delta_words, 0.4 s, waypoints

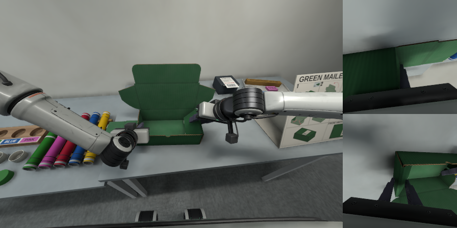R 113 402 331, -28 84 47, -95 -30 -3, 37. L -150 448 340, -2 61 79, -100 0 -3, 3. Base. Camera 467, 0 73 68, 100 0 0

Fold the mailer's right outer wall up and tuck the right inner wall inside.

R right 4 down 17 away 22 tipaway 13 cw 3 tipright 11 close 7 L left 2 down 18 away 3 tipaway 0 close 2 B500500500
